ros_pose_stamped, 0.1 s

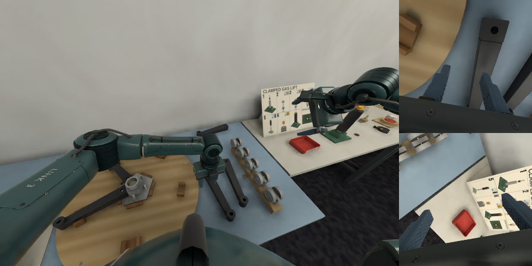R 512 -384 309, 62 0 -78, 78 0 62, 110. L 406 -48 67, -4 1 -100, 27 -96 -2, 48. Base. Camera 114 -3 579, 77 -3 -64, -4 -100 0
right_pose: {position: {x: 0.5122, y: -0.3839, z: 0.3086}, orientation: {x: 0.668, y: 0.667, z: 0.234, w: 0.233}}
right_gripper: {position: 0.1100}
left_pose: {position: {x: 0.4055, y: -0.0480, z: 0.0667}, orientation: {x: -0.990, y: -0.139, z: 0.020, w: 0.010}}
left_gripper: {position: 0.0481}
base: {forward: 0.0000, left: 0.0000, turn_left: 0.000}

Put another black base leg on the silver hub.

right_pose: {position: {x: 0.5122, y: -0.3838, z: 0.3084}, orientation: {x: 0.668, y: 0.667, z: 0.234, w: 0.233}}
left_pose: {position: {x: 0.4217, y: -0.0716, z: 0.0634}, orientation: {x: -0.983, y: -0.181, z: 0.002, w: 0.001}}
base: {forward: -0.0001, left: 0.0001, turn_left: 0.000}
